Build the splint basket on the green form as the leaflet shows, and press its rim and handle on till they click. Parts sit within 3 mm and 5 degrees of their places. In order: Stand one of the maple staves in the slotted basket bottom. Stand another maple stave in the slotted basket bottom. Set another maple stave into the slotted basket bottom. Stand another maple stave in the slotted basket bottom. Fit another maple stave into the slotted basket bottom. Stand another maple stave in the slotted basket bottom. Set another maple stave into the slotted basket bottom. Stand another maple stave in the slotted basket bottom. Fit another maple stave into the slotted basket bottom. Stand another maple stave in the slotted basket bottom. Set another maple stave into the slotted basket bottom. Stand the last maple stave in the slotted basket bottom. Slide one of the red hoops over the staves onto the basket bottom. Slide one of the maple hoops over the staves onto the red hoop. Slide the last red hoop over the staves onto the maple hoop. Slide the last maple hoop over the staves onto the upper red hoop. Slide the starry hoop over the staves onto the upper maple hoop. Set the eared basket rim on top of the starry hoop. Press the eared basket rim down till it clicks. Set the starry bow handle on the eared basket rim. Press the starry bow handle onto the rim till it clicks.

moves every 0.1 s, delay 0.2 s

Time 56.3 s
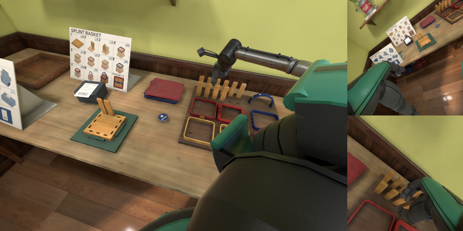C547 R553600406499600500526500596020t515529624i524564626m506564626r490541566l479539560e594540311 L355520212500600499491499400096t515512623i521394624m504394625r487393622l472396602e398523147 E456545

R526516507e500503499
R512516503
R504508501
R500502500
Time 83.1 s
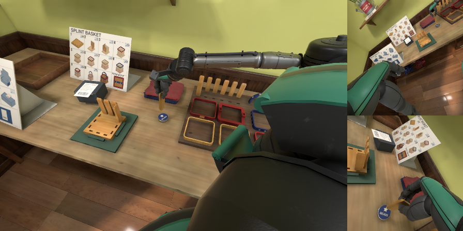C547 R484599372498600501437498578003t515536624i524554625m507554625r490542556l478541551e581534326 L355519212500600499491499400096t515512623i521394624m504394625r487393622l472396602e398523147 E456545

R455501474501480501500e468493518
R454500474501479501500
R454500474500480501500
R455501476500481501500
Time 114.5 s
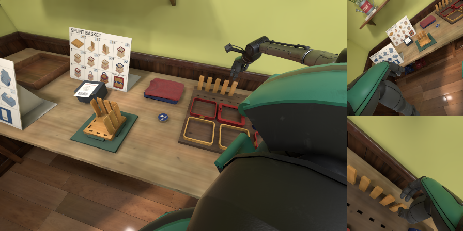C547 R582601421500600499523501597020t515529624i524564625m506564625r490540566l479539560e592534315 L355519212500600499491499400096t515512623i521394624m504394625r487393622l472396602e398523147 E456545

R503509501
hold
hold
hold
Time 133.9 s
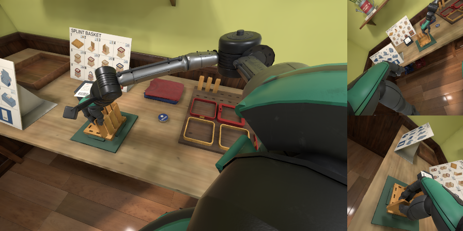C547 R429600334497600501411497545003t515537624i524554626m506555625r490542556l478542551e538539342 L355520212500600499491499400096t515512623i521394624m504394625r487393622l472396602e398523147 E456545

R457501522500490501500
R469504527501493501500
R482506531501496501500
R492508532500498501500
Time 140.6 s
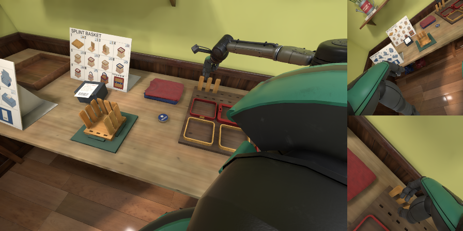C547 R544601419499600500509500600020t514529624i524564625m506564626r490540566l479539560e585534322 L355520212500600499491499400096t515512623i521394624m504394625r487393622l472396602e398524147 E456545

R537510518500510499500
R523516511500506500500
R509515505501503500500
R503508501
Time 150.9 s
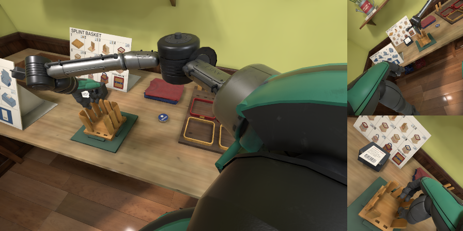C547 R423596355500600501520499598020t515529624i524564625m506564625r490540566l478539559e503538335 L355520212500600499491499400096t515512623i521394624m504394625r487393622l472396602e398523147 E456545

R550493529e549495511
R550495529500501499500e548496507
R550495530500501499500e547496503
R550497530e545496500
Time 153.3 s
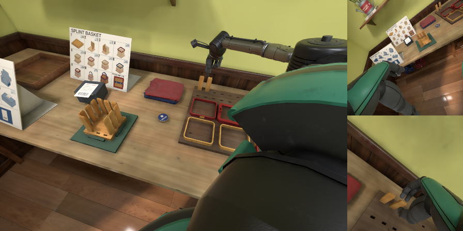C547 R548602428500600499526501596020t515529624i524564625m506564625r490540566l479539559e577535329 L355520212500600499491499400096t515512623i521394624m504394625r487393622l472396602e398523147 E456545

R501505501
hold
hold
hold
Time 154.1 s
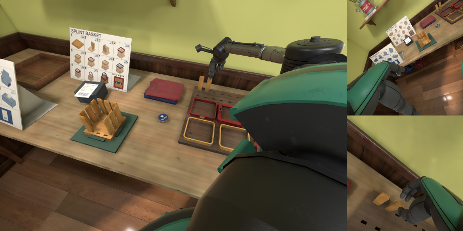C547 R552608431500600500527500596020t515529624i524564625m506564625r490540566l479539559e575537330 L355520212500600499491499400096t515512623i521394624m504394625r487393622l472396602e398524147 E456545

R500511500
hold
hold
Rt500502500i499499500m500497500
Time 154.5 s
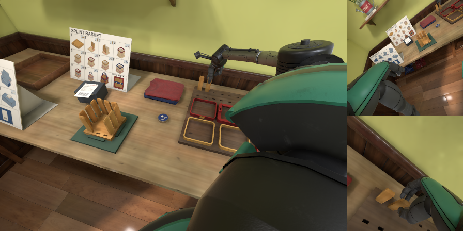C547 R552615431500600500526501597020t515529624i524564625m506564625r490540566l479539559e573539331 L355520212500600499491499400096t515512623i521394624m504394625r487393622l472396602e398524147 E456545

Rt500504500i499497500m500495500
Rm500495500
Rt500503501i500497501m500495500
Rt500503500i500497500m500495500
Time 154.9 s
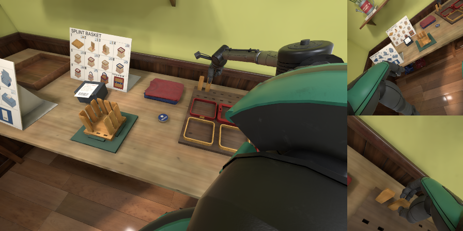C547 R552615431500600500526500596015t515532624i523562625m506561625r490540566l479539559e573539331 L355520212500600499491499400096t515512623i521394624m504394625r487393622l472396602e398524147 E456545

Rt500504500i500496500m500495500
Rt500505500i500495500m500495500
Rt500501500i500496500m500499500
Rt500499500i500495500
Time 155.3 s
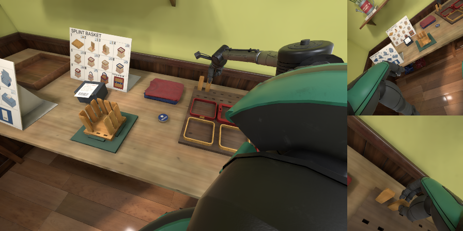C547 R552615431500600500526500596007t515535624i523558625m506556626r490540566l479539559e573539331 L355520212500600499491499400096t515512623i521394624m504394625r487393622l472396602e398524147 E456545

Rt500505498i500498499m500497498
Rt501513496i499497498m500494497r500500498l500500499
Rt502519493i499495497m499491496r500500497l500500497
R500498500t502519493i498493497m499491496
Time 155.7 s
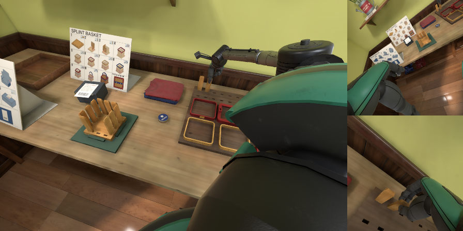C547 R552615431500600500526500596005t515535625i524555625m506555625r490540566l479539559e573539331 L355520212500600499491499400096t515512623i521394624m504394625r487393622l472396602e398524147 E456545

R500491500t502518494i498492497r500500497l501500497
R499482499r500500497
R498471493m500491496l500500498
R494464485r500500497l500500498
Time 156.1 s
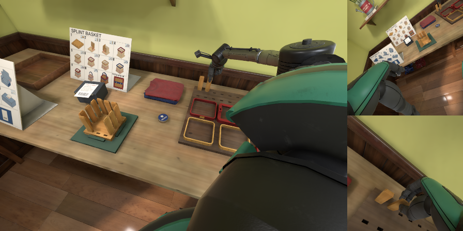C547 R552613431500600500526500596003t515537624i523556625m506554625r491540562l479540556e573538331 L355520212500600499491499400096t515512623i521394624m504394625r487393622l472396602e398524147 E456545

R486469473
R475479464m499490495r500501497l500501498
R465490462
R459497464
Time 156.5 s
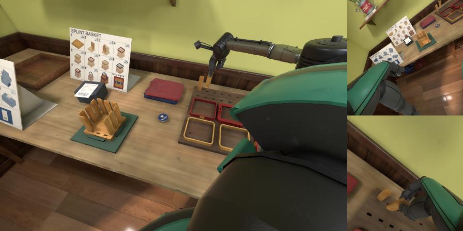C547 R548600423500600500526500596003t515537624i523556625m507555626r491540559l479540554e581535326 L355520212500600499491499400096t515512623i521394624m504394625r487393622l472396602e398523147 E456545

R456501465t501517494r499501499l500501499
R455502465500500500500
R455501465
R456501465i499492497r500501499l500501499
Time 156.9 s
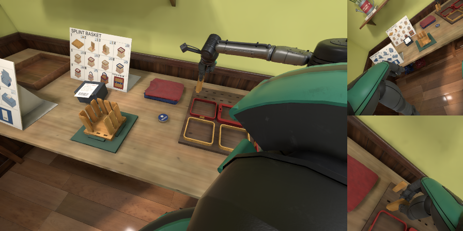C547 R531599408500600501526499596003t515537624i523556625m507554626r490541557l478541552e584534323 L355520212500600499491499400096t515512623i521394624m504394625r487393622l472396602e398523147 E456545

R457501466
R456501466
R456501466e481502515
R457501465e476500516
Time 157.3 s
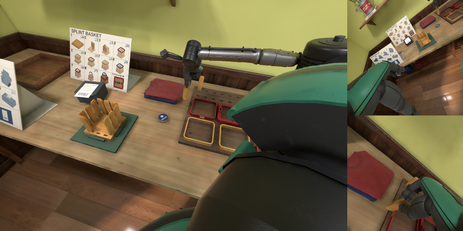C547 R513599394500600501526499596003t515537624i524556625m507554626r490542556l478542551e581535326 L355520212500600499491499400096t515512623i521394624m504394625r487393622l472396602e398524147 E456545

R457500466
R457500465
R457501465500501500500
R456500465
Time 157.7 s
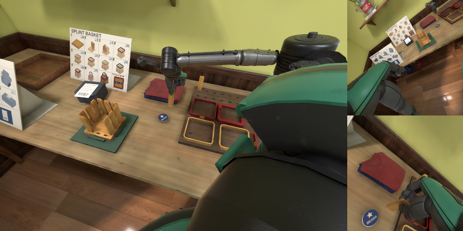C547 R495599379500600501526499596003t515537624i524556625m507554626r490542556l478542551e572535332 L355520212500600499491499400096t515512623i521394624m504394625r487393622l472396602e398524147 E456545

R456501466
R457501466e457505512
R457500466e454503510
R457499466e452503507
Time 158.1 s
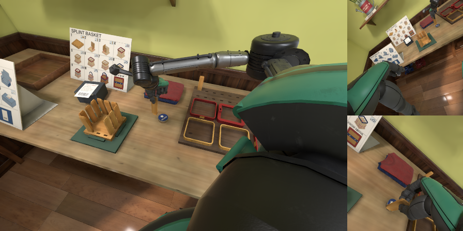C547 R477600364500600501527499596003t515537624i524556625m507554626r490542556l478542551e557538338 L355520212500600499491499400096t515512623i521394624m504394625r487393622l472396602e398524147 E456545

R456501466e450505504
R456501467
R455501468
R454500470
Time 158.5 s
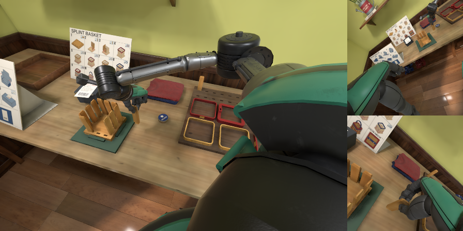C547 R459600350500600501527499596003t515537624i524556625m507554626r490542556l478542551e537539342 L355520212500600499491499400096t515512623i521394624m504394625r487393622l472396602e398523147 E456545

R452500473500500500500e446502488
R450500478e446492485
R450501488e450491482
R453502498e456497480
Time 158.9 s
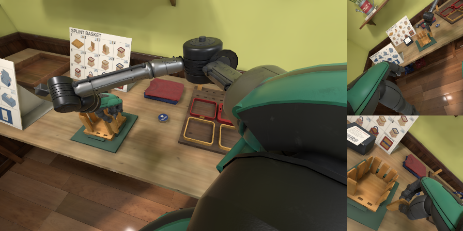C547 R439600338501600501528499596003t515537624i524556625m507554626r490542556l478542551e515542339 L355520212500600499491499400096t515512623i521394624m504394625r487393622l472396602e398523147 E456545

R463505509
R475509517
R486513519
R492514517
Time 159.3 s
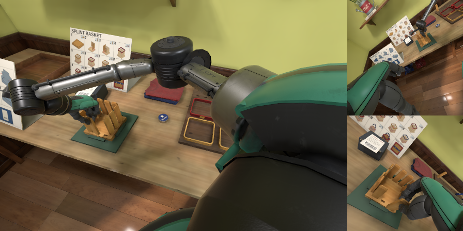C547 R421602338501600501528499596003t515537624i524556625m507554626r490542556l478542551e497540331 L355520212500600499491499400096t515512623i521394624m504394625r487393622l472396602e398524147 E456545

R497510510
hold
R501500501501500500500
hold
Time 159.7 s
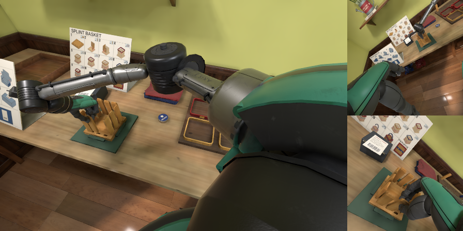C547 R418607343501600500528499596003t515537624i524556625m507554626r490542556l478542551e494543329 L355520212500600499491499400096t515512623i521394624m504394625r487393622l472396602e398524147 E456545

hold
R501502500500498500500
R501504501500495499500
R501506501500495498500
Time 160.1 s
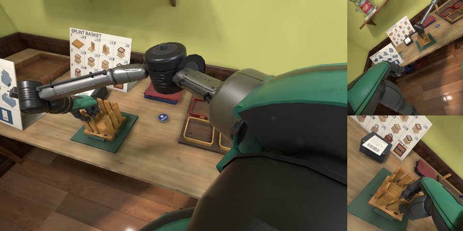C547 R418607344501600501527499596003t515537624i524556625m507554626r490542556l478542551e494543329 L355520212500600499491499400096t515512623i521394624m504394625r487393622l472396602e398524147 E456545

R501506501500497499500
R500506500500498500500
R500505500
R500505500
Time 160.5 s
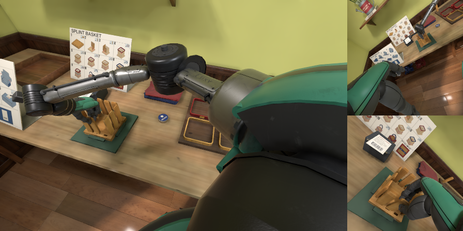C547 R418609344502600501522498598003t515537624i524556625m507554626r490542556l478542551e495543329 L355520212500600499491499400096t515512623i521394624m504394625r487393622l472396602e398524147 E456545

R500505500
R501505500
R501504500i499493498m498489495r500501499
hold
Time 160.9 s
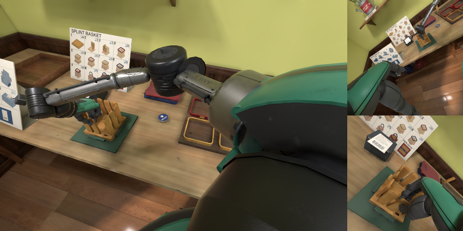C547 R418612344502600501521498598003t515537624i524556625m507554626r490542556l478542551e495545329 L355520212500600499491499400096t515512623i521394624m504394625r487393622l472396602e398524147 E456545

hold
R500500500
hold
hold
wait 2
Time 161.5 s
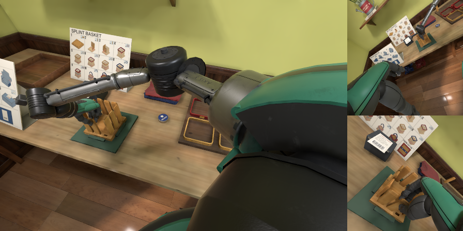C547 R418612344502600502521498598003t515537624i524556625m506554626r490543555l478542551e495545329 L355520212500600499491499400096t515512623i521394624m504394625r487393622l472396602e398524147 E456545

hold
Rt501509497i499496498m500495497
R500500499t500501500i500499500m500499500
Rt500499500i500501500m500501500
Rt500499500i500502500m500502500
Rt500498500i500503500m500502500
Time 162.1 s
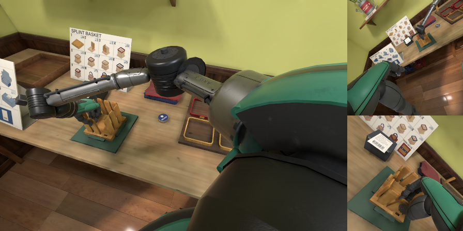C547 R418612344502600501521498598004t515536625i524556625m506555626r490543555l478542551e495545329 L355520212500600499491499400096t515512623i521394624m504394625r487393622l472396602e398524147 E456545

Rt500498500i500503500m500503500
Rt500495500i500505500m500506500r500498504l501498502
Rt500497500m500505499r500499503l500499502
Rt500499500r500498507l500499504
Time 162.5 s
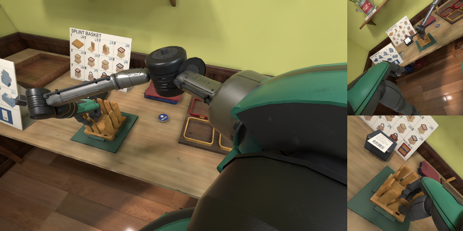C547 R418612344502600501521498598009t515534625i524559625m506557626r490543555l478542551e495545329 L355520212500600499491499400096t515512623i521394624m504394625r487393622l472396602e398524147 E456545

Rr500499504l500499503
R501493500t500499500i500502500m500503500l501497504
R500482500r500500502l501498503
R506471505l500500504
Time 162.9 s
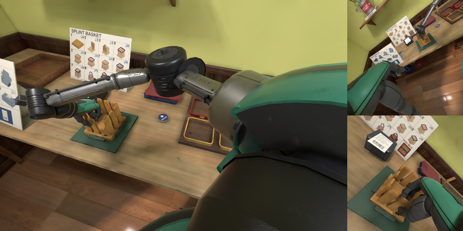C547 R418612344502600501521498598016t515531625i524563625m506562625r490541562l478541555e495545329 L355520212500600499491499400096t515512623i521394624m504394625r487393622l472396602e398524147 E456545

R517466512r500500502
R530473521500501500500r500500502
R539487529e540489520
R545498533e544493518
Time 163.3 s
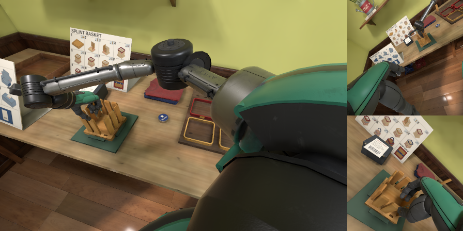C547 R421602346502600502521498598020t515530625i524564625m506565625r490540564l478539559e499541332 L355520212500600499491499400096t515512623i521394624m504394625r487393622l472396602e398524147 E456545

R547501534499501499500r500500501e547496515
R547501534e548497512
R547501534500501500500e546498508
R546500533e546497505
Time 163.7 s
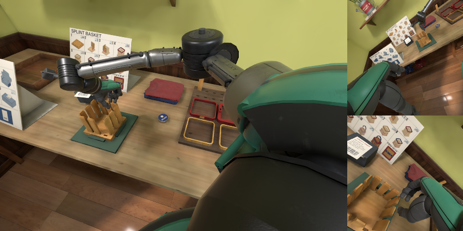C547 R439599359502600501522498597020t515530625i524564625m506565625r490540566l478539560e517538339 L355520212500600499491499400096t515512623i521394624m504394625r487393622l472396602e398524147 E456545

R546500534e544496502
R547503533499501500500e543499499
R546500534e540498497
R546500534e537497495
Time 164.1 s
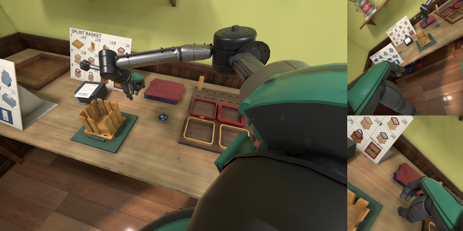C547 R458599373502600501523498597020t515530625i524564625m506565625r490540566l478539560e536536342 L355520212500600499491499400096t515512623i521394624m504394625r487393622l472396602e398524147 E456545

R547502533e536499493
R546499533500501500500e535498491
R547501533e530499491
R547501534e526500491
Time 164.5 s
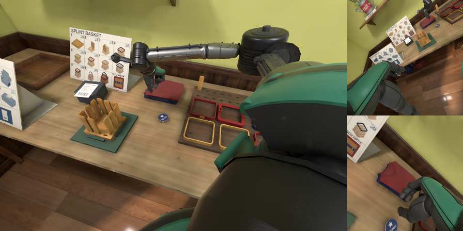C547 R477599387501600500524499597020t515530625i524564625m506565625r490540566l478539560e553535340 L355520212500600499491499400096t515512623i521394624m504394625r487393622l472396602e398524147 E456545

R546500534e525500490
R546500534500501500500e521498491
R547501533
R546501533501501501500
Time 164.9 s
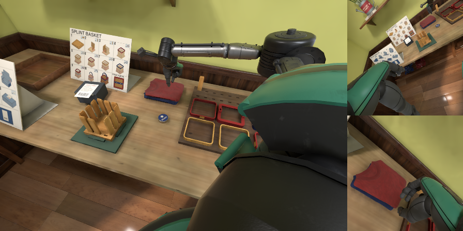C547 R497600402501600500524500597020t515530625i524564625m506565625r490540566l478539560e564535336 L355520212500600499491499400096t515512623i521394624m504394625r487393622l472396602e398524147 E456545

R546501533
R547501533500501500500
R547500534
R545501533500501500500
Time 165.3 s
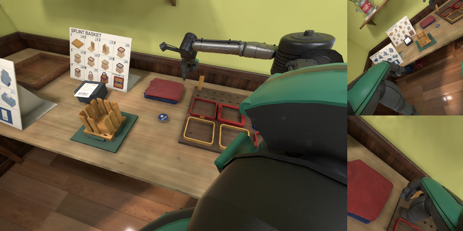C547 R516600415501600500526500597020t515530625i524564625m506565625r490540566l478539560e571535333 L355520212500600499491499400096t515512623i521394624m504394625r487393622l472396602e398523147 E456545

R543503531
R535509525
R522516516
R509516507
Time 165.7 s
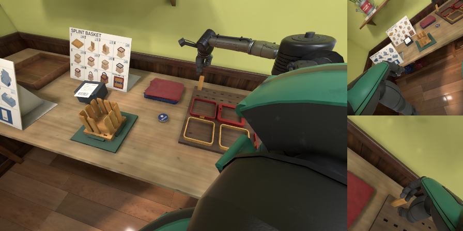C547 R535601429501600499527501596020t515530625i524564625m506565625r490540566l478539560e571536333 L355520212500600499491499400096t515512623i521394624m504394625r487393622l472396602e398523147 E456545

R502509502
hold
hold
hold
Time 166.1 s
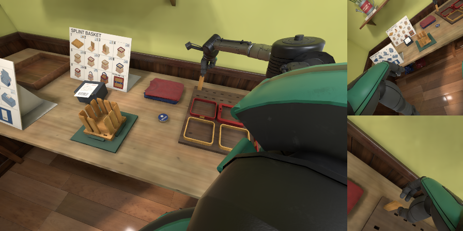C547 R541606434500600500527500596020t515530625i524564625m506565625r490540566l478539560e568537334 L355520212500600499491499400096t515512623i521394624m504394625r487393622l472396602e398523147 E456545

hold
R500508500
R500515500
R500519501e492502504
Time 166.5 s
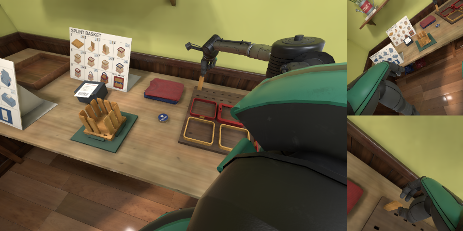C547 R541607434501600500527500596020t515530625i524564625m506565625r490540566l478539560e568537334 L355520212500600499491499400096t515512623i521394624m504394625r487393622l472396602e398523147 E456545

R499518501
R500511500
R500505499
hold
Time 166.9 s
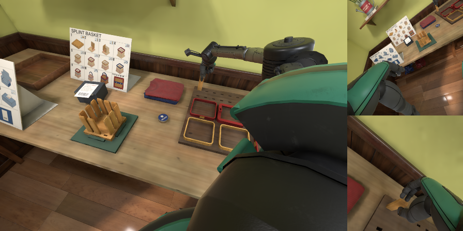C547 R541614434501600500527500596020t515530625i524564625m506565625r490540566l478539560e566539335 L355520212500600499491499400096t515512623i521394624m504394625r487393622l472396602e398524147 E456545

Rt500504500i500497500m500497500
Rt500506500i500495500m500495500
Rt500506500i499495500m500495500
Rt500506500i499494500m500495500
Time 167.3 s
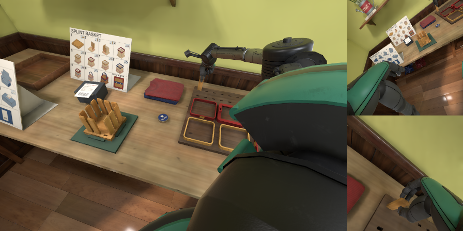C547 R541615434501600500527500596016t515532625i524563625m506563625r490540566l478539560e565539335 L355520212500600499491499400096t515512623i521394624m504394625r487393622l472396602e398524147 E456545

Rt500506500i500495500m500495500
Rt500506500i500494500m500495500
Rt500504498i500498499m500499499
Rt501511496i499495498m500496498r500500498l501500498
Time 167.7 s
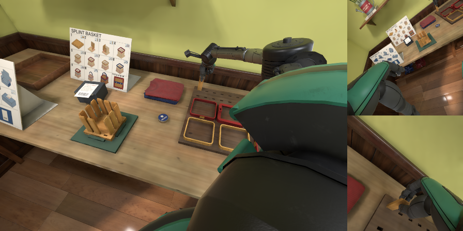C547 R541615434501600500527500596005t515537625i524557626m506558626r490540566l478539560e565539335 L355520212500600499491499400096t515512623i521394624m504394625r487393622l472396602e398524147 E456545

Rt502517493i498493497m500493496r500500497
Rt502519493i498491497m500492496l501500497
R500498500m500491496r500500497
R500490500i498490496r500500497l500500498
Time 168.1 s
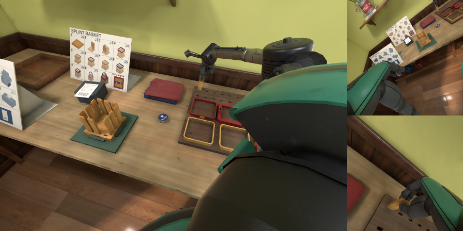C547 R541615434501600500527500596003t515539624i524557626m506557625r490540564l479540558e565539335 L355520212500600499491499400096t515512623i521394624m504394625r487393622l472396602e398524147 E456545

R499481499l500500498
R497470492r500500497l500500498
R494464483
R484469471500499501500i498491497r500500497l500501498
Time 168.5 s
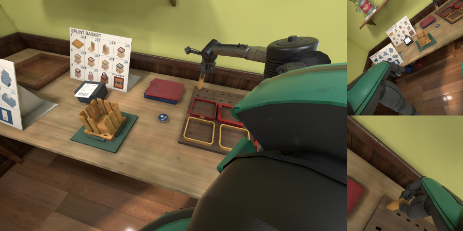C547 R541610434501600500527500596003t515539625i524556625m507557625r491540561l479540555e567538334 L355520212500600499491499400096t515512623i521394624m504394625r487393622l472396602e398524147 E456545

R474480461
R465491458r499501498l500501498
R459498459
R456501460
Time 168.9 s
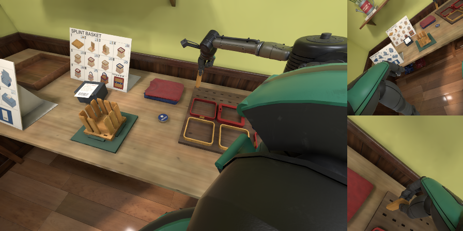C547 R533599421500600501526499597003t515539625i524556626m507557625r491540558l479541553e576535329 L355520212500600499491499400096t515512623i521394624m504394625r487393622l472396602e397524147 E456545

R457502460500499500500t503518493r500501499l500501499
R457502460
R457501460
R457501460499499500500r500502499
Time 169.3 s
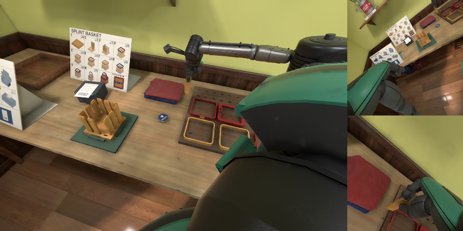C547 R516599404500600501525499597003t515539625i524556626m507557625r490541557l478542552e578535328 L355520212500600499491499400096t515512623i521394624m504394625r487393622l472396602e398523147 E456545

R458502460e483498511
R458502460
R458500461
R458501460500499499500
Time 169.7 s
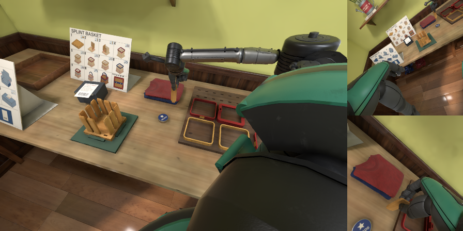C547 R498599387500600501525499597003t516539625i524556626m507557625r490543556l478542551e572535332 L355520212500600499491499400096t515512623i521394624m504394625r487393622l472396602e398524147 E456545

R458501461
R458501461e463502513
R458501461e460500512
R457500461500499500500
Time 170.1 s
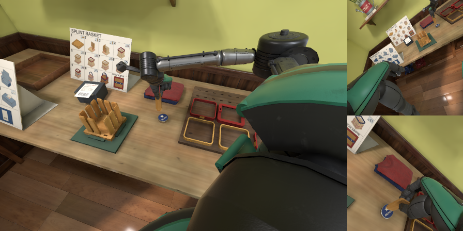C547 R480600371501600502524498597003t516539625i524556626m507557625r490543556l478542551e560536337 L355520212500600499491499400096t515512623i521394624m504394625r487393622l472396602e398524147 E456545

R457500462
R456500463
R456501464
R455501465499499500500e448504496
